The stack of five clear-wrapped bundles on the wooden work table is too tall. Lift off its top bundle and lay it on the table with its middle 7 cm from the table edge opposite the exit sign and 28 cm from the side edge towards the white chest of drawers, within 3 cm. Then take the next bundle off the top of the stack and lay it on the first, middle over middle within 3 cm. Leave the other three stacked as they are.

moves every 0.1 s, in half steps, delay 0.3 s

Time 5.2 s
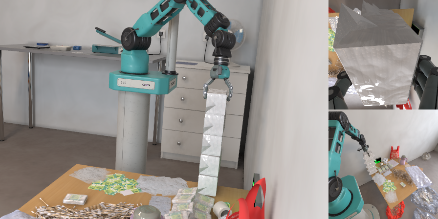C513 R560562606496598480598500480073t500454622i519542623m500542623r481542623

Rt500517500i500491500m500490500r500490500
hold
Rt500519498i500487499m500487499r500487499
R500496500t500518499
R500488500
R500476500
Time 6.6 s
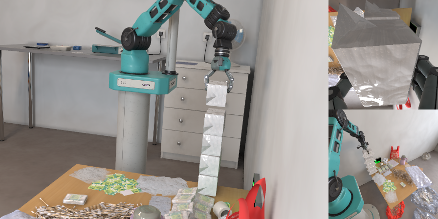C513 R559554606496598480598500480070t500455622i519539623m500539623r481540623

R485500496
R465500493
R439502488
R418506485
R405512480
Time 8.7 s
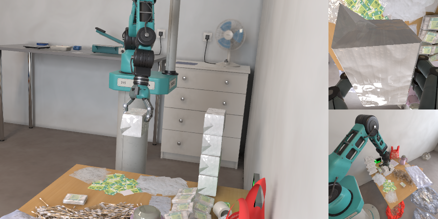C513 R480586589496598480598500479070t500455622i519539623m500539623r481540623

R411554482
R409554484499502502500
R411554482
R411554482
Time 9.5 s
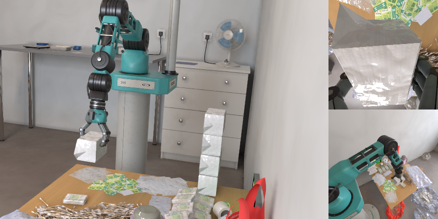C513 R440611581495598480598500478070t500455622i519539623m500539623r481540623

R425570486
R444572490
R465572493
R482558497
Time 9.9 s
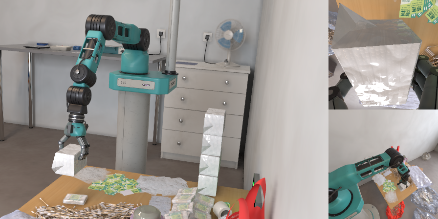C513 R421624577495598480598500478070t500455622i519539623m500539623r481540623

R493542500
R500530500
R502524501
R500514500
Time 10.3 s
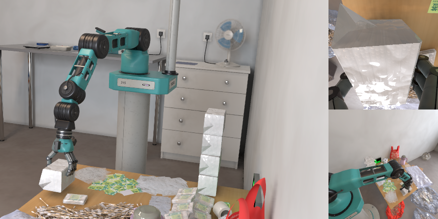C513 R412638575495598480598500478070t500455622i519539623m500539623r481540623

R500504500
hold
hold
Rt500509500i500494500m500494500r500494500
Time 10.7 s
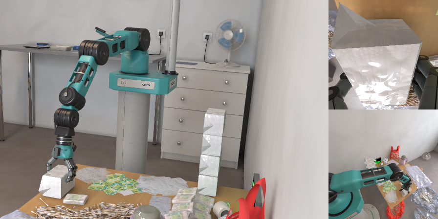C513 R412645575495598479598500478070t500454622i519539623m500539623r481539623

Rt500501500i500500501m500500501r500500501
Rt500499500i500501500m500501500r500501500
R500502500i500501500m500501500r500501500
Ri500501500m500501500r500501500
Rt500499500i500501500m500501500r500501500
Rt500497500i500503500m500503500r500503500
Rt500496500
Rt500497500
Rt500501500i500503500m500502500r500502500
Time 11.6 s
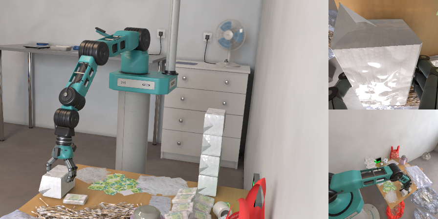C513 R412645575495598479598500478075t500452622i519541623m500541623r481541623

R500492500t500501500i500504500m500504500r500503500
R500476500t500498500i500507500m500507500r500507500
R501450498t500493500i500509500m500509500r500509500
R503422500t500490500i500510500m500510500r500511500
R518410503t500489500i500511500m500511500r500511500
R543410510t500493501i500507500m500507500r500507500
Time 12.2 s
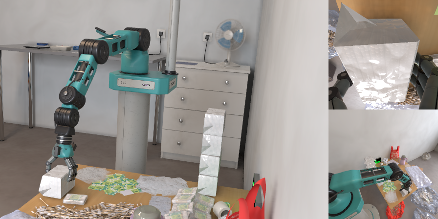C513 R412643575495598479598500478082t500450622i519547623m500547623r481547623

R565420517i500506500m500506500r500506500
R578430519t500497500r500503500
R587438521
R589446522
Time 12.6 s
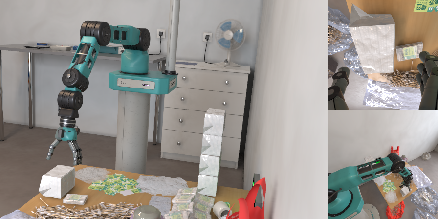C513 R417624576495598479598500478106t500439622i519560623m500560623r481560623

R593450523
R593450523
R593450523
R593452523
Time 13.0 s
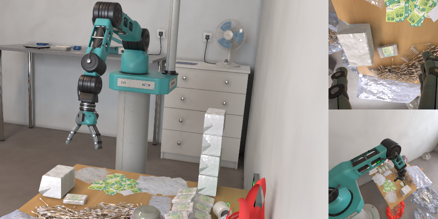C513 R435610581495598479598500478106t500436622i519563623m500563623r481563623

R596452523501498498500
R593452523
R595450524
R595450524
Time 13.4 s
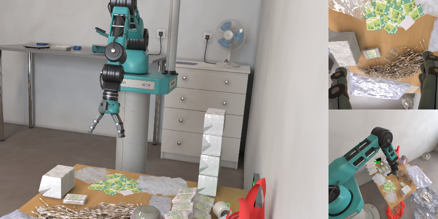C513 R456599587495598479598501478106t500436622i519563623m500563623r481563623

R593452523
R593452523
R594450522
R596450523
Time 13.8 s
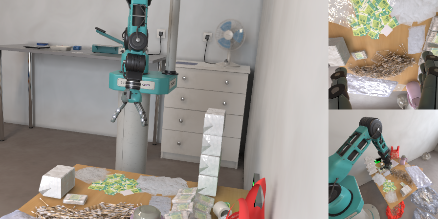C513 R477588592495598479598500479106t500436622i519563623m500563623r481563623

R595454524
R595456524
R596458523
R599462522500498500500
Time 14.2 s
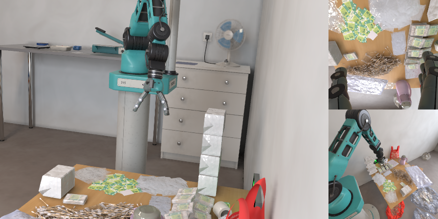C513 R497577598495598479598500479106t500436622i519563623m500563623r481563623

R602466525
R601472526
R603478526501500498500
R603484526
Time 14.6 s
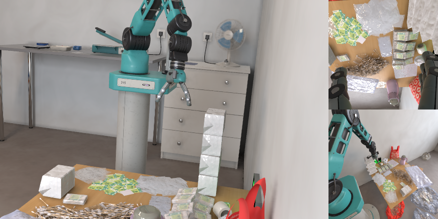C513 R519568603495598479598500479106t500436622i519563623m500563623r481563623

R602488525
R596494523
R581498522
R558498517
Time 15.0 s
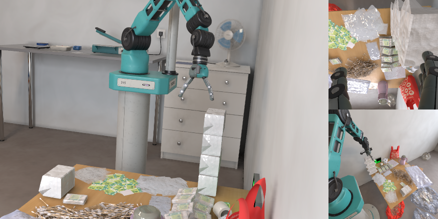C513 R542563609496598480598500480106t500436622i519563623m500563623r481563623

R534500508
R513500503
hold
hold
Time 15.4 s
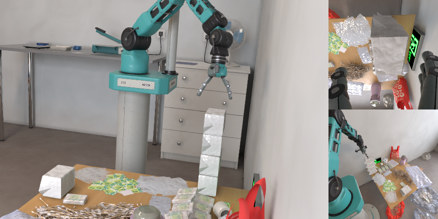C513 R559562614496598480598500480106t500436622i519563623m500563623r481563623

R499514492
R501532483500502500500t500502500i500498500m500498500r500498500
R501556473500504500500t500505500i500495500m500495500r500495500
R500570467500506500500i500495500
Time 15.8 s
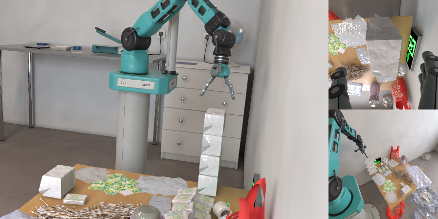C513 R561562614496598480598500480106t500436622i519563623m500563623r481563623

R497566470t500504500i500496500m500496500r500496500
R496552479t500504500i500496500m500496500r500496500
R497540485i500499500m500499500r500499500
R498532489t500504501i500499500m500499500r500498500
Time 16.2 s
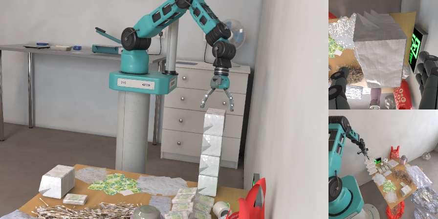C513 R561575608495598480597500476103t500440622i519558624m500558624r481558623

R499518494t500499499r500500499
R498506499t500500499i500501500m500501500r500501500
Rt500507502i500497501m500497501r500497501
Rt500501500i500500499m500500499r500499500
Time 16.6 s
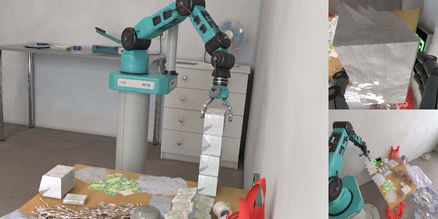C513 R560583605495598480597500476097t500444623i519556624m500555624r481555624

Rt500503499i500496499m500496499r500495499
Rt500504499i500494499m500494499r500493499
Rt500508499i500491500m500491500r500490500
Rt500509500i500490500m500490500r500489500
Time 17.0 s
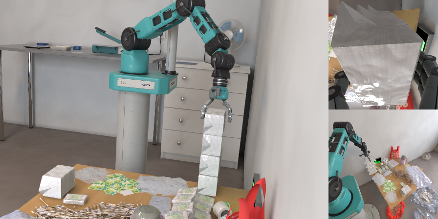C513 R560583605495598480597500476093t500446623i519554623m500554623r481553623

Rt500508500i500489500m500489500r500489500
Rt500507500i500495500m500495500r500495500
Rt500497500i500495500m500495500r500501500
Rt500499500i500498500m500498500r500498500
Rt500507501i500495500m500495500r500493500
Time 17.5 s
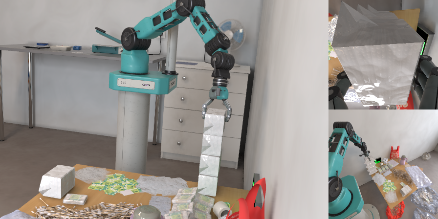C513 R560583605495598480597500476074t500454622i519543623m500543623r481541623

Rt500517500i500493500m500493500r500490500
Rt500518500i500492500m500492500
Rt500520499i500489500m500489500r500487500
Ri500488499m500488499r500487499
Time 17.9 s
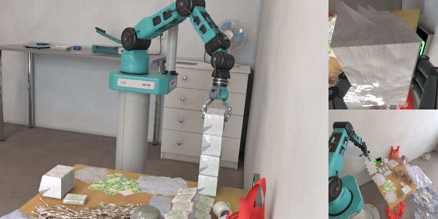C513 R560583605495598480597500476073t500452622i519540623m500540623r481540623

R500498500
R500494500
R500488500
R500478500
R500466500
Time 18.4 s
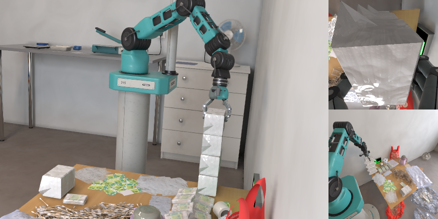C513 R560583605495598480597500476070t500455622i519540623m500540623r481539623

R500464500
R500470500
R500482500
hold
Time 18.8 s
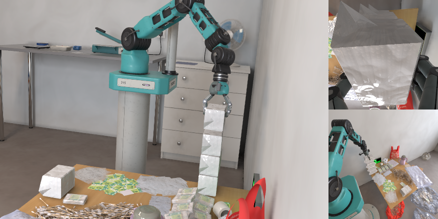C513 R560577605495598480597500476070t500455622i519539623m500539623r481539623

hold
R485500496
R465500493
R440500489
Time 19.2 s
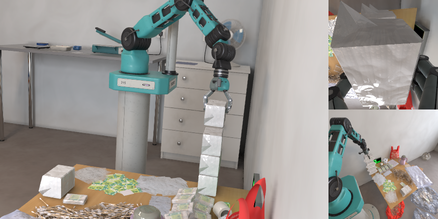C513 R560574605495598480597500476070t500455622i519539623m500539623r481539623

R421502485
R406504481
R401508482
R397510479
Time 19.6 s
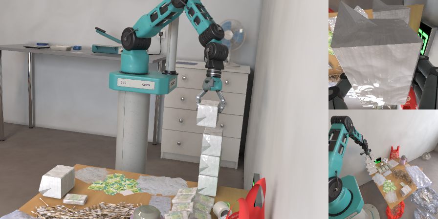C513 R550574603495598480597500476070t500455622i519539623m500539623r481539623

R397514479
R399518481
R399520481
R401524482
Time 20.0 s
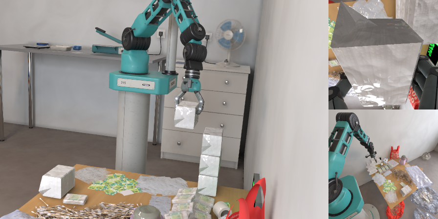C513 R528577598495598480597500476070t500455622i519539623m500539623r481539623

R401526482
R401526482
R401526482499500502500
R403526482
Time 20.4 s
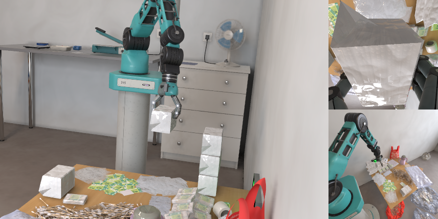C513 R506582594495598480597500476070t500455622i519539623m500539623r481539623

R402524480
R399526481
R401526482
R401526482
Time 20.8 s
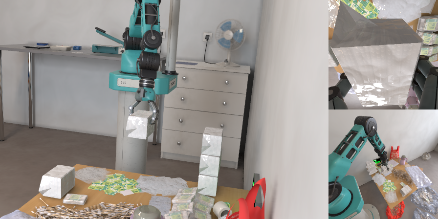C513 R485588590495598480597500477070t500455622i519539623m500539623r481539623

R401526482
R402526480
R402524480500498500500
R401526482
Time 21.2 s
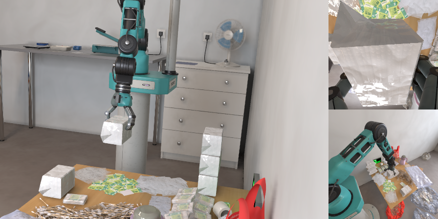C513 R462593585495598480597500476070t500455622i519539623m500539623r481539623

R401528482
R403530482
R405534483
R405542483
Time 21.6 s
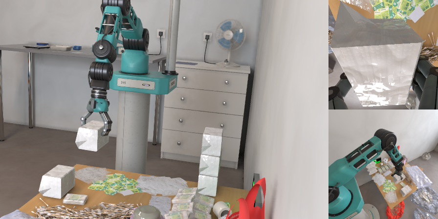C513 R441599581495598480597500477070t500455622i519539623m500539623r481539623

R412550483
R436558489
R460562492
R480552497
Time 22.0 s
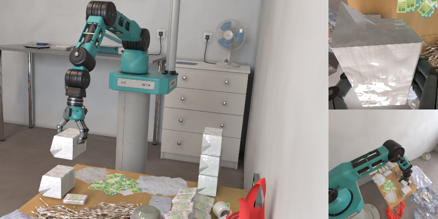C513 R419608577496598480597500477070t500455622i519539623m500539623r481539623

R496538499
R500530500
R500524500
R500514500
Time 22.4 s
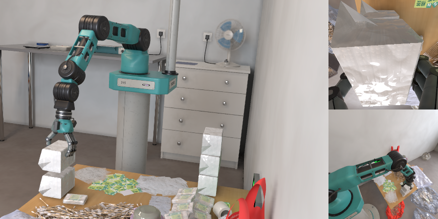C513 R412619575496598480597500477070t500455622i519539623m500539623r481539623

hold
hold
Rt500515500i500492500m500492500r500491500
Rt500505500i500497500m500497500r500497500
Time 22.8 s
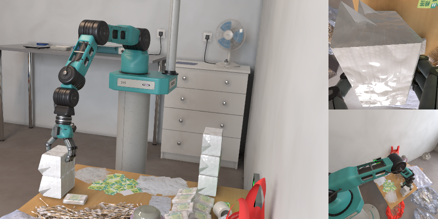C513 R412624575496598480597500477071t500454622i519540623m500539623r481539623

Rt500499500i500501500m500501500r500501500
hold
Ri500501500m500501500r500501500
Rt500499500i500501500m500501500r500501500
Rt500498500i500503500m500503500r500503500
Rt500497500i500503500m500503500r500503500
Rt500497500
Rt500499500
R500498500t500501500i500502500m500502500r500502500
R500484500t500499500i500505500m500505500r500505500
R500464500t500495500i500508500m500508500r500508500
R500436503t500492500i500510500m500510500r500510500
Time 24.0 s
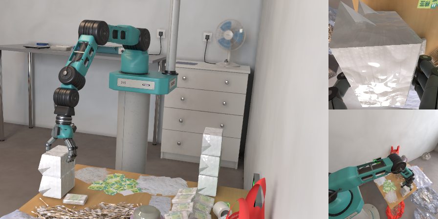C513 R412624575495598480597500477079t500450622i519544623m500544623r481544623

R502414511t500492501i500510500m500510500r500511500
R505408529t500491501i500510501m500510501r500508501
R510410546t500494501r500508500
R513418558t500495500i500505500m500505500
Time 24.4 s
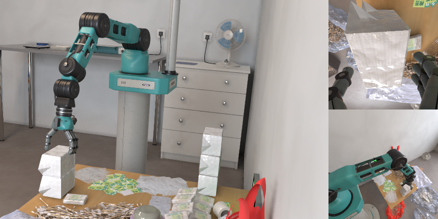C513 R412614576495598479597500477093t500445622i519553623m500553623r481553623

R513430563t500497499
R509450547r500501500
R507468530
R503484515
